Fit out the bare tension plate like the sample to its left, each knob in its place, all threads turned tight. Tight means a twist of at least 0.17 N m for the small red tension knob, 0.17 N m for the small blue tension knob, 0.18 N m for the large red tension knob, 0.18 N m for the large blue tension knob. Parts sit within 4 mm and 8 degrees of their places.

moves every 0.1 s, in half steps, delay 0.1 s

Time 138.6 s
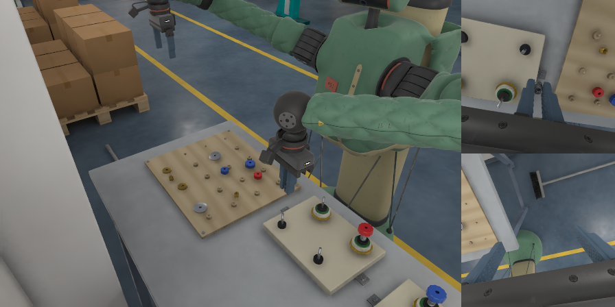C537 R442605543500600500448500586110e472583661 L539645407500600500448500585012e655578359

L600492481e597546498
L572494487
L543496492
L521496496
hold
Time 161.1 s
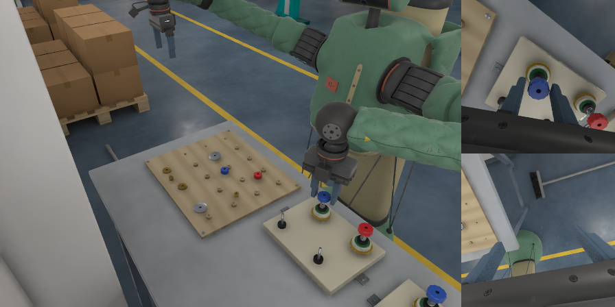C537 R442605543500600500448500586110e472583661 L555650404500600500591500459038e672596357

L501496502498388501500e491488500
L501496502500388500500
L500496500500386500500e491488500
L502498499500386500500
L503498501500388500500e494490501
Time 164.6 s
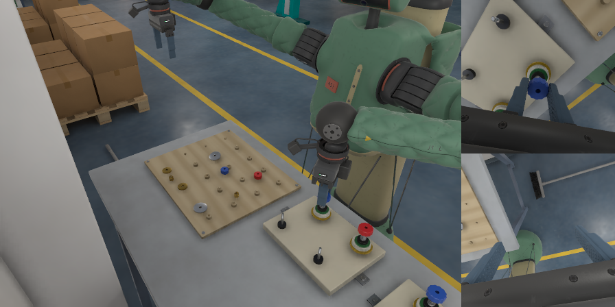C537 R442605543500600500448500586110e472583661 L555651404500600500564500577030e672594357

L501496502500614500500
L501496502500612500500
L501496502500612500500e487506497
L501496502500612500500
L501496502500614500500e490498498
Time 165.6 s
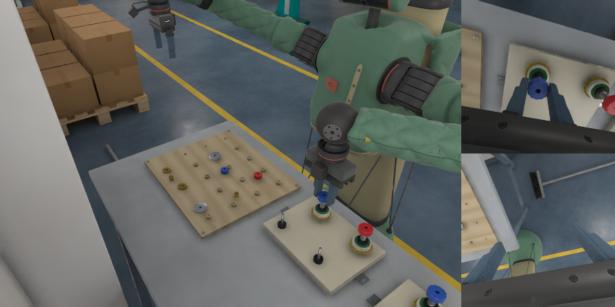C537 R442605543500600500448500586110e472583661 L555651404500600500539500408030e672597357

L501496502500602500500e489506496
L501496502500564500500
hold
L501496502500504500500
hold
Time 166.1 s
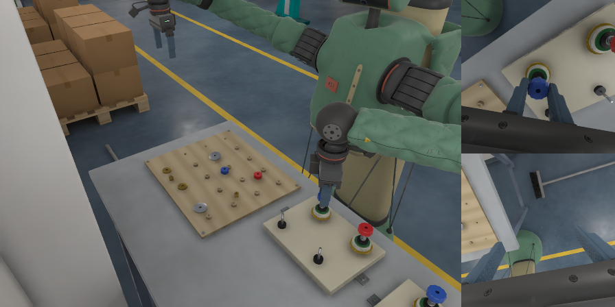C537 R442605543500600500448500586110e472583661 L555651404500600500481500402030e672598356

hold
L501496502500500500510
L501496502500500500509
hold
hold
L503498501500490500500
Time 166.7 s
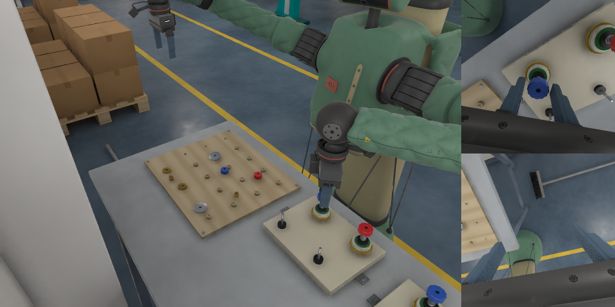C537 R442605543500600500448500586110e472583661 L555650404500600500481500402039e672598356

L503498501500450500500e493494499
L503498501500410500500
L501498502500390500500e491490500
L501498502500388500500
L501496502500386500500e491490500
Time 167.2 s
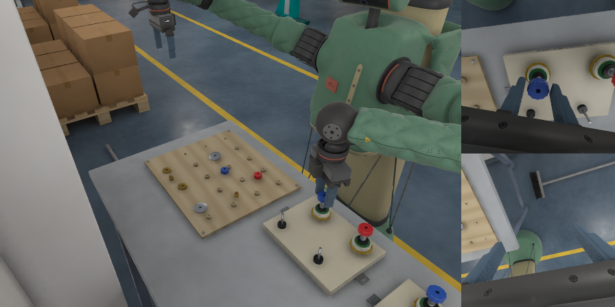C537 R442605543500600500448500586110e472583661 L555651404500600500543500410039e672597357

L501496502500386500500
L503496501500386500500e491492500
L503498501500388500500
L501498502500386500500e493492499
L501498502500386500500
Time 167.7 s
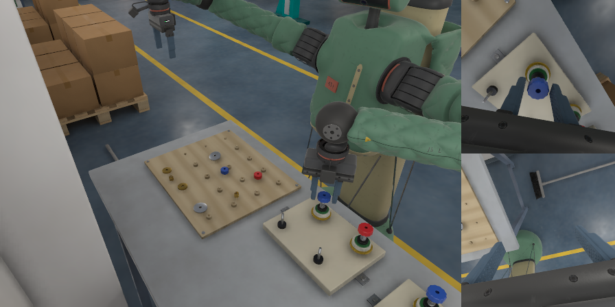C537 R442605543500600500448500586110e472583661 L555651404500600500599500490039e672596357

L503496501500386500500e492488502
L503498501500386500500
L501496502500386500500e491490500
L500498500500390500500
L502496499500386500500e492488502
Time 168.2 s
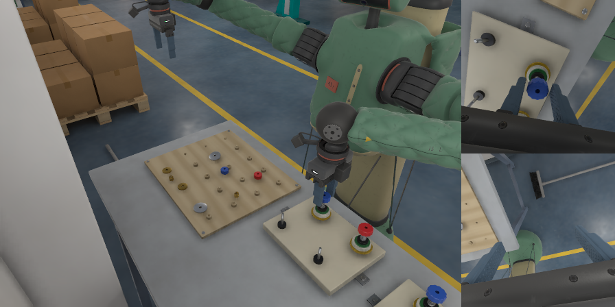C537 R442605543500600500448500586110e472583661 L555651404500600500561500580039e672594357

L503498501500388500500
L501496502500388500500
L501498502500388500500e489488501
L503498501500388500500
L503496501500386500500e492486502
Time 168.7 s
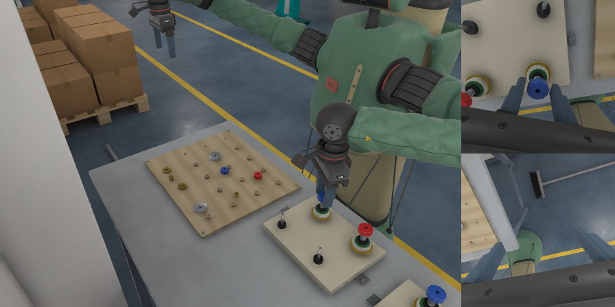C537 R442605543500600500448500586110e472583661 L555651404500600500474500597039e672593357

L503498501500388500500
L501496502500388500500
L501498502500386500500e489488501
L500498500500394500500
L503498501500428500500
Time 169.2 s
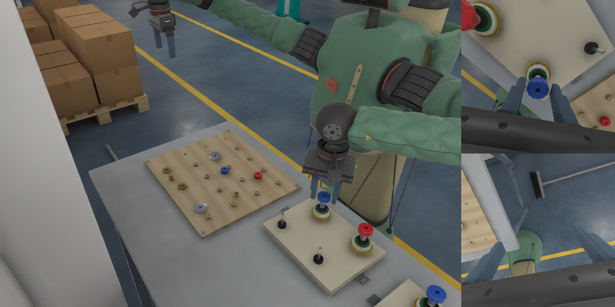C537 R442605543500600500448500586110e472583661 L555651404500600500402500519039e672590358

L503498501500468500481
hold
L501496502
hold
L501496502500506500500
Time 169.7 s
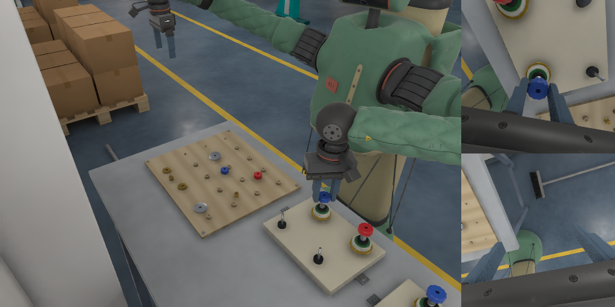C537 R442605543500600500448500586110e472583661 L555651404500600500400500496030e672590358

L501496502500542500500e490496498
L501496502500584500500
L501496502500608500500e489504496
L501496502500614500500
L501496502500612500500e492500497
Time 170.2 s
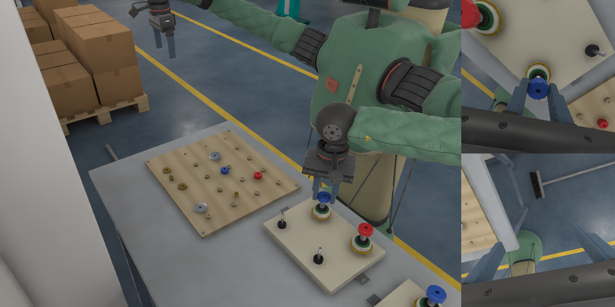C537 R442605543500600500448500586110e472583661 L555651404500600500415500553030e672592358

L501496502500612500500
L501496502500612500500e492502497
L501496502500612500500
L501496502500612500500e492500497
L501496502500614500500
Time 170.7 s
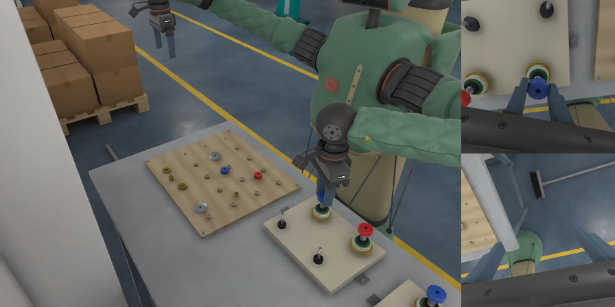C537 R442605543500600500448500586110e472583661 L555651404500600500490500600030e672593357

L501496502500614500500
L501496502500614500500e489506496
L501496502500612500500
L501496502500612500500e490500498
L501496502500614500500
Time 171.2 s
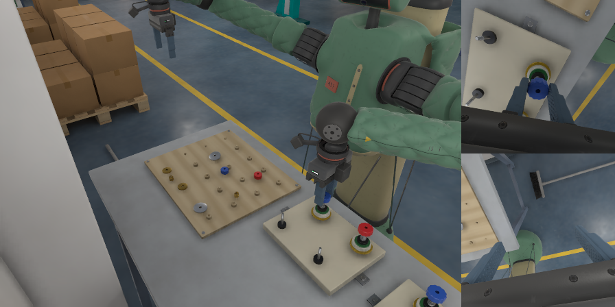C537 R442605543500600500448500586110e472583661 L555651404500600500580500560030e672595357

L501496502500612500500e490500498
L501496502500612500500
L501496502500614500500
L501496502500612500500e487504497
L501496502500612500500
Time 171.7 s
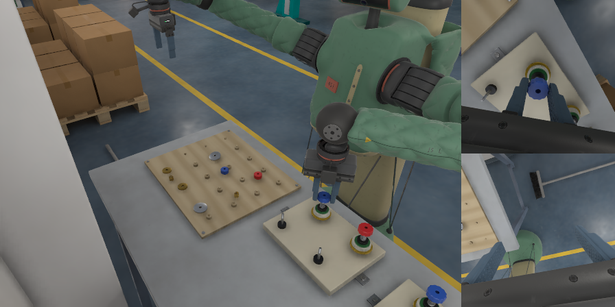C537 R442605543500600500448500586110e472583661 L555651404500600500589500454030e672597357

L501496502500614500500e490498498
L501496502500612500500
L501496502500612500500
L501496502500610500500e490500498
L501496502500580500500
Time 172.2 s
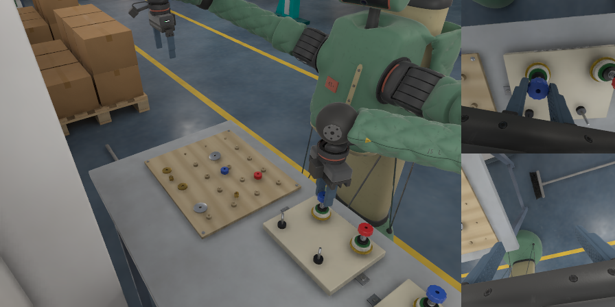C537 R442605543500600500448500586110e472583661 L555651404500600500507500400030e672598356

L501496502500536500500
hold
hold
L501496502500500500510
L501496502500500500508
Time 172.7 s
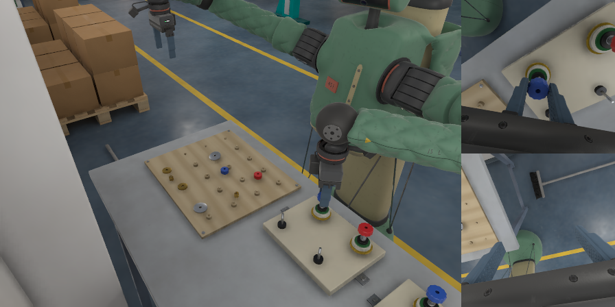C537 R442605543500600500448500586110e472583661 L555651404500600500481500402030e672598356

hold
hold
L503498501500498500500
L503498501500466500500
L503498501500422500500
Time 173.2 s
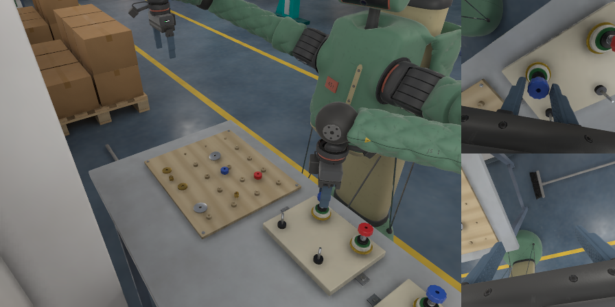C537 R442605543500600500448500586110e472583661 L555651404500600500484500401038e672598356

L501498502500396500500e491490500
L501498502500390500500
L501496502500386500500
L503498501500384500500e491494500
L503498501500386500500
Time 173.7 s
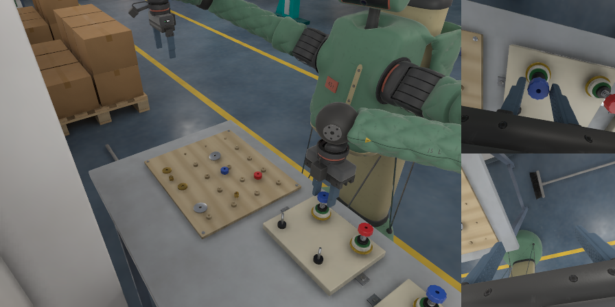C537 R442605543500600500448500586110e472583661 L555651404500600501571500429038e672597357

L501496502500386500500e489488501
L501496502499386498500
L500496500499386498500e488488499
L503498501500386500500
L503498501500386500500e494490501
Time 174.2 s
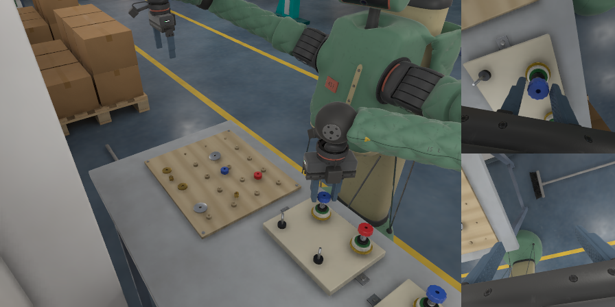C537 R442605543500600500448500586110e472583661 L555651404500600500597500524038e672595357

L503498501500384500500
L501496502500386500500e491490500
L501496502500386500500
L501498502500384500500e491490500
L502498499500384500500
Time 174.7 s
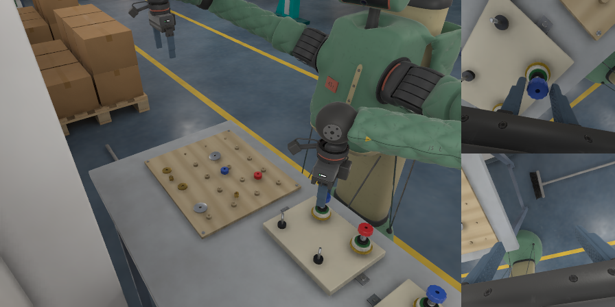C537 R442605543500600500448500586110e472583661 L555651404500600500529500596038e672594357

L503498501500388500500e492488502
L503496501500388500500
L501496502500388500500e491490500
L501498502500388500500
L503498501500386500500e492486502
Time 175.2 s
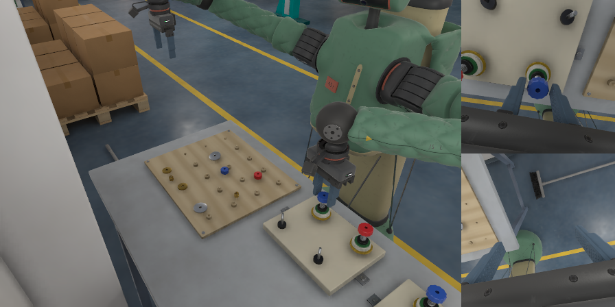C537 R442605543500600500448500586110e472583661 L555651404500600500441500581038e672592358

L503498501500386500500
L501496502500386500500
L501498502500384500500e489488501
L502498499500386500500
L502496499500388500500
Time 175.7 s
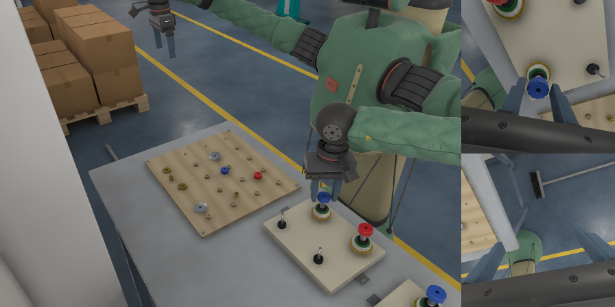C537 R442605543500600500448500586110e472583661 L555651404500600500402500481038e673590358

L501498502500406500500e489488501
L501498502500450500500
L501496502498486501481
hold
L503496501500500500500
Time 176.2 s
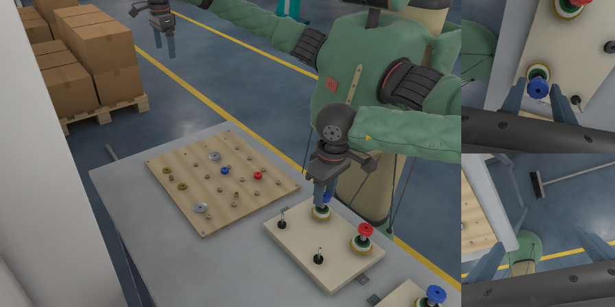C537 R442605543500600500448500586110e472583661 L555651404500600500426500433038e673588359

hold
hold
hold
L503498501500522500500
L503498501500564500500
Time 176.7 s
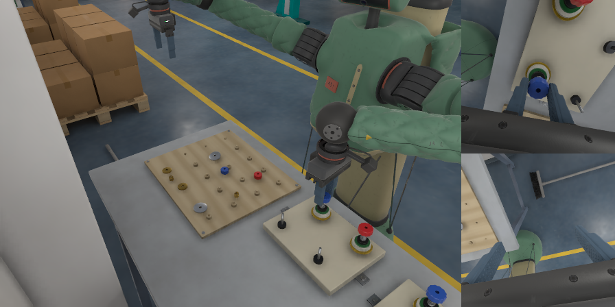C537 R442605543500600500448500586110e472583661 L555651404500600500425500434030e673588359

L503498501500598500500e487506497
L503498501500612500500
L503498501500612500500e488500499
L502498499500614500500
L500498500500612500500
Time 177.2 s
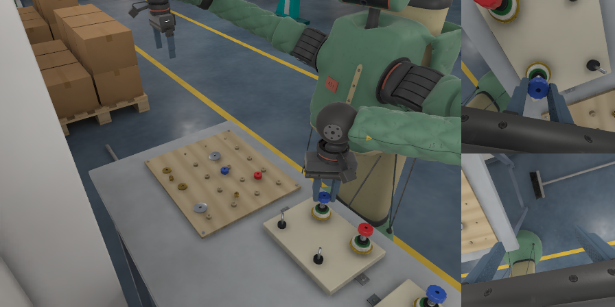C537 R442605543500600500448500586110e472583661 L555651404500600500404500527030e673591358

L500498500500614500500e489502496
L500498500500614500500
L500498500500614500500
L500498500498614501500e487506497
L500498500498614501500
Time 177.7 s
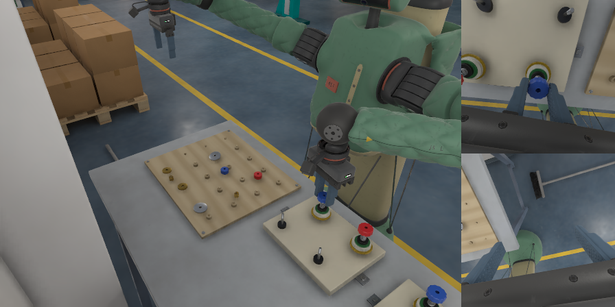C537 R442605543500600500448500585110e472583661 L555651404500600501474499597030e672593357

L501498502498612501500e490500498
L501498502498612501500
L501498502498614501500e490500498
L501498502498612501500
L499498503498614501500
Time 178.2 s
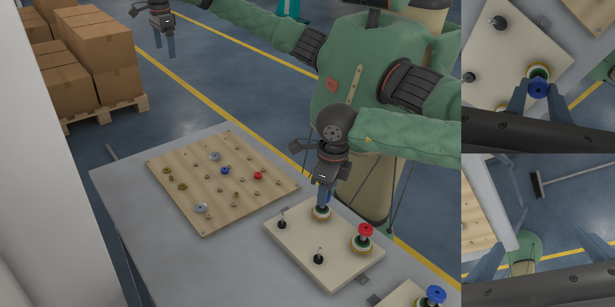C537 R442605543500600500448500586110e472583661 L555651404500600500560500580030e672594357

L499498503500614500500e489500496
L501498502500614500500
L501498502501614502500
L501498502501612502500e490506498
L502498504501616502500
